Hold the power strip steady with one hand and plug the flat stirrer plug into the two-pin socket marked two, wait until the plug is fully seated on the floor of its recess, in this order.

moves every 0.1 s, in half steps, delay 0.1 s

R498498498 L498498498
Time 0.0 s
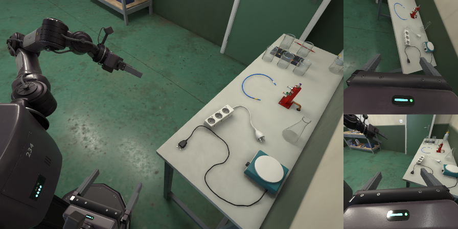C553 R469625295529529591596497471110e434668199 L469630404577563512545460420110e356619424

R498502498 L498502498
R498514498e500514500 L498512498e502512500
R496526500e502528500 L496524500e502528500
R496536500e502538500 L496536500e502540500
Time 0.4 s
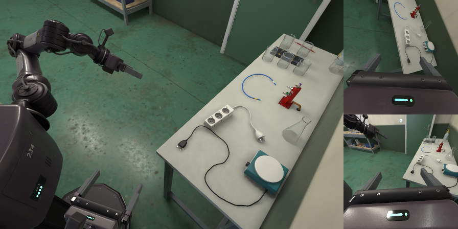C553 R469628295529529591596497471110e434669199 L469632404577563512545460420110e356620423

R498544498e494546501 L498546498e498542500
R498548498e490548501 L498548498e496540498
R498544498e494544499 L498542500e498538498
R496540498e500540500 L496538500e502540500
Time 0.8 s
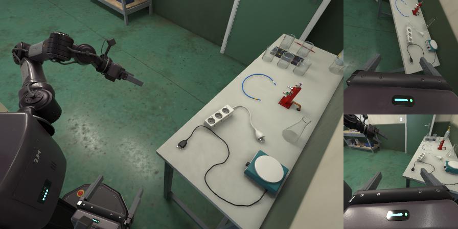C553 R469638295529529591596498471110e433679199 L469643404577563512545460420110e355629423

R498538500e502540500 L498538498e502540502
R498538500e502540500 L498538498e502538500
R498538498e502540500 L498538498e502540502
R496540498e498542500 L498540500e502542500
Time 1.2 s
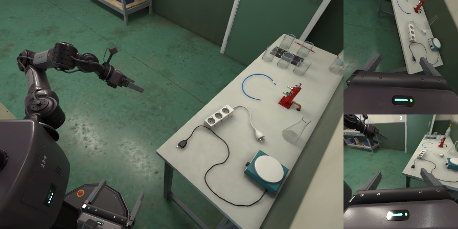C553 R469647295529529591596497471110e433688199 L469652404577563512545460420110e355638423

R498540498e498540500 L498538500e502540500
R498538500e500540500 L496538498e502538500
R498536498e502538500 L496536498e502538500
R498536498e502538500 L498536500e502538502
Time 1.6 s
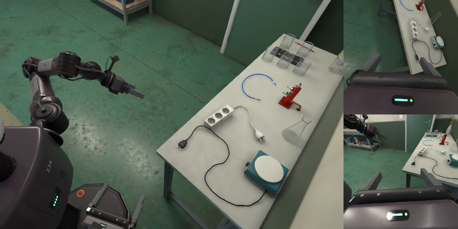C553 R469656295529529591596497471110e432697199 L469661404577563512545460420110e355647423

R498534498e504536500 L498534500e504538502
R498528500e510530499 L498526498e509536505
R496514500e510518499 L498514498e511524505
hold
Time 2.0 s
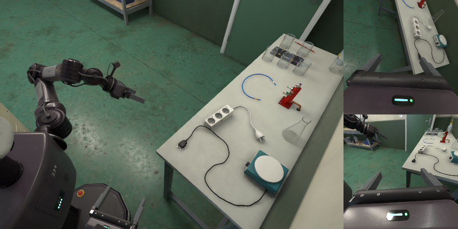C553 R469663295529529591596497471110e434705199 L469667404577563512545460420110e356656423

R498500498
hold
hold
hold
L541494495488504500468e527476513
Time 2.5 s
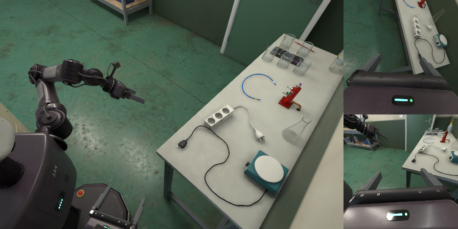C553 R469663295529529591596497471110e434705199 L469667404577563512545460420110e356657424

L586488493473510503500e573470531
L610496490471512506500e622490541
R500500500 L617502484474510511500
L616512478480508514500
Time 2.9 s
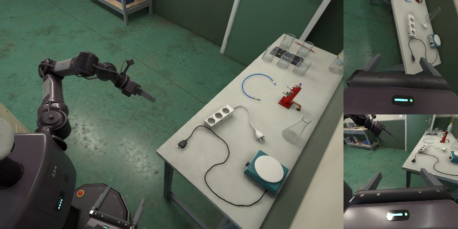C553 R469663295529529591596497471110e434705199 L485666403575566497542449425110e371653429

L608522473484506516500
Re500502500 L584524472492504515500e628518490
L562522475500502512500e581490484
L549514482503500508500e563482484
